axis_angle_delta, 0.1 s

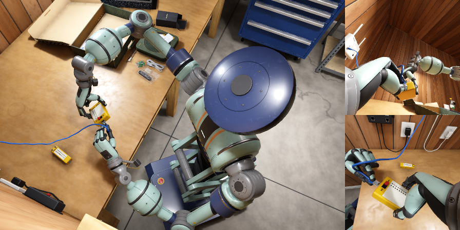R 482 -287 150, -42 20 -88, 89 25 -37, 60, tips 15 9 124, 24 84 125, 7 84 125, -10 43 56. L 466 -186 174, -20 -97 -12, -55 22 -81, 0, tips 15 -37 124, 16 -55 125, 7 -45 63, -10 -43 55. Camera 406 316 1142, -20 -42 -88, -94 35 4

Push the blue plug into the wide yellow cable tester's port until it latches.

right position: 0.0 0.0 0.0; gripper: 4.5; thumb: 0.3 3.2 -0.6; index: -0.1 -1.7 -0.2; middle: 0.0 -1.5 -0.3; ring: 0.0 0.0 0.0
left position: 0.0 -0.1 -0.1; rotation: -0.76 0.59 -0.26 0.1; thumb: 0.6 -2.8 -1.3; index: 0.6 2.7 -1.4; middle: 0.0 0.0 0.0; ring: 0.0 0.0 0.0
